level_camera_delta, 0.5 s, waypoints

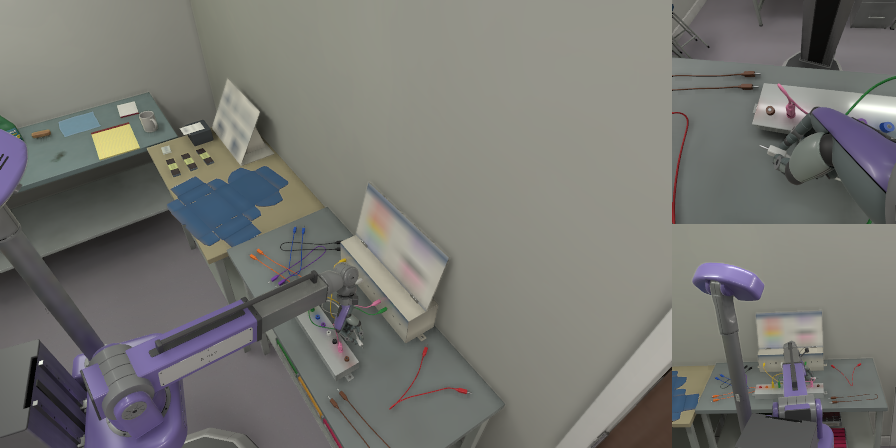R 38 1336 817, 62 72 -31, -78 53 -35, 0, tips 16 42 121, 16 65 122, 6 35 78, -8 28 67, -17 30 58. Base. Camera 1392, -2 70 71, 100 3 0

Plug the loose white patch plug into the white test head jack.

R498469510540502419501t503522489i504480494m501498493r500500496l501501499 B500500500
